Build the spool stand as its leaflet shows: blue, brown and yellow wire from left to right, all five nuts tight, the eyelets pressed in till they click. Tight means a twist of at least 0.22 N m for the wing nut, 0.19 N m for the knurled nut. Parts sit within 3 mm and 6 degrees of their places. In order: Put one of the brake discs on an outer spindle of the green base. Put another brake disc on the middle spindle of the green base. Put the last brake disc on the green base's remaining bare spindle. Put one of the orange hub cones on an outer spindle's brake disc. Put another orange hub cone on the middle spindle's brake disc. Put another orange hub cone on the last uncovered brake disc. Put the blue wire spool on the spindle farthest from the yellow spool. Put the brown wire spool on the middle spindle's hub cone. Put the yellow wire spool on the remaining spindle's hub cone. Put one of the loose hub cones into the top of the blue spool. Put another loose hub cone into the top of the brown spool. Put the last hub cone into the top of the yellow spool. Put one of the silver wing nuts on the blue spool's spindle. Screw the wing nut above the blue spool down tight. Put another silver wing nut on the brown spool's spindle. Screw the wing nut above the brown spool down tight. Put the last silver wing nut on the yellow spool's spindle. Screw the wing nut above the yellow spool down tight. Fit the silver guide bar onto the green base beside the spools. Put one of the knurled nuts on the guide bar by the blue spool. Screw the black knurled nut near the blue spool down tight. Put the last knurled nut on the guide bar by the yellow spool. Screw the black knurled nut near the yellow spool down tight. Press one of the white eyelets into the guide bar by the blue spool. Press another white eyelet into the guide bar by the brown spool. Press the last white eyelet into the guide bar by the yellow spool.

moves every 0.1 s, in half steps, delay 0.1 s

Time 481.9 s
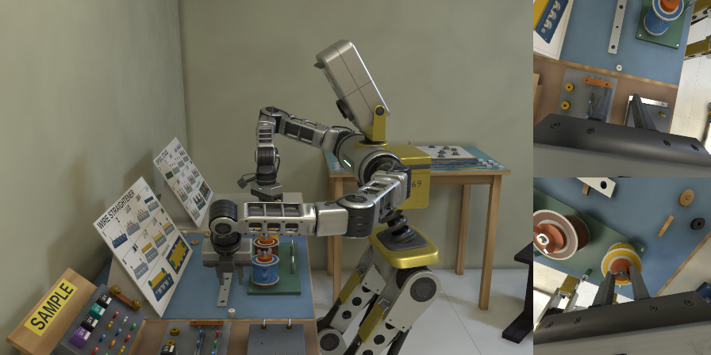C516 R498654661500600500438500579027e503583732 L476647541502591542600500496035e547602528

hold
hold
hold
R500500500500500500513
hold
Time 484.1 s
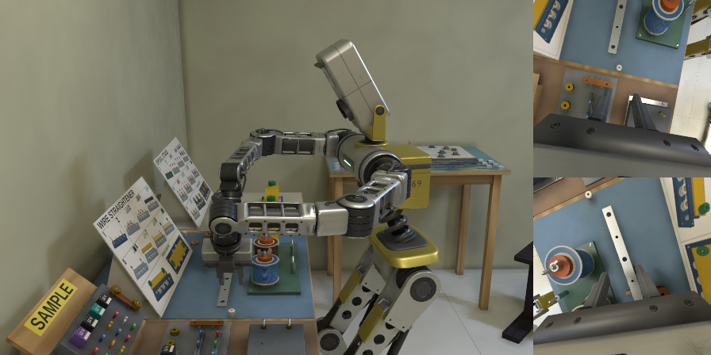C516 R470656612495594467401501516045e495599698 L476647541502591542600500496035e547602528

R494558487488484502500
R499534498494492502500
hold
hold
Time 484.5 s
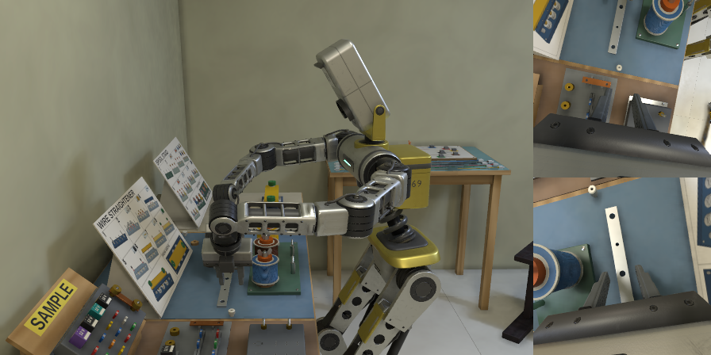C516 R467670606500591458400500501045e495609695 L476647541502591542600500496035e547602528

hold
R503518500500504500500
R507536499500508500500
R507542499
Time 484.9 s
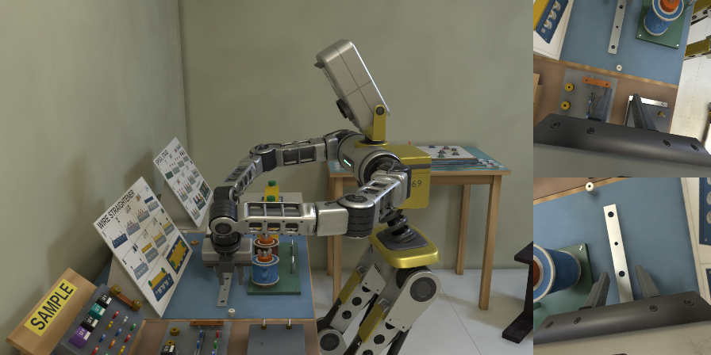C516 R467673606499591458400500502045e496610695 L476647541502591542600500496035e547602528

R502534499
R500520500
hold
hold
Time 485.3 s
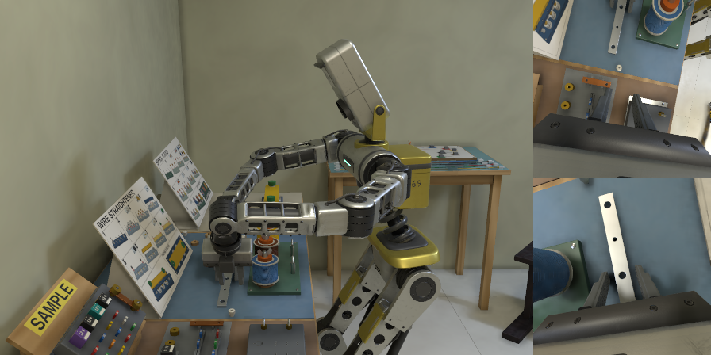C516 R468679606498591458400500504045e496613694 L476647541502591542600500496035e547602528

R500500500500500500470
hold
hold
hold
